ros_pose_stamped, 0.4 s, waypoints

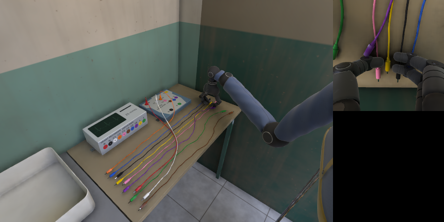R 717 -610 4, 3 -10 -99, 99 -10 4, 19, tips 0 -22 158, 15 20 160, -15 19 159. Base. Camera 309 452 778, 48 -64 -60, -81 -59 -2
pose: {position: {x: 0.7166, y: -0.6097, z: 0.0041}, orientation: {x: 0.741, y: 0.669, z: -0.025, w: 0.046}}
gripper: {position: 0.0188}
thumb: {thumb_x: 0.0000, thumb_y: -0.0216, thumb_z: 0.1582}
index: {index_x: 0.0152, index_y: 0.0202, index_z: 0.1600}
middle: {middle_x: -0.0152, middle_y: 0.0193, middle_z: 0.1594}
base: {forward: 0.0000, left: 0.0000, turn_left: 0.000}

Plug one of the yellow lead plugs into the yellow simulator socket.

pose: {position: {x: 0.7167, y: -0.6101, z: 0.0032}, orientation: {x: 0.738, y: 0.673, z: -0.025, w: 0.046}}
gripper: {position: 0.0137}
thumb: {thumb_x: 0.0000, thumb_y: -0.0181, thumb_z: 0.1574}
index: {index_x: 0.0152, index_y: 0.0168, index_z: 0.1590}
middle: {middle_x: -0.0152, middle_y: 0.0169, middle_z: 0.1595}
base: {forward: 0.0000, left: 0.0002, turn_left: 0.000}
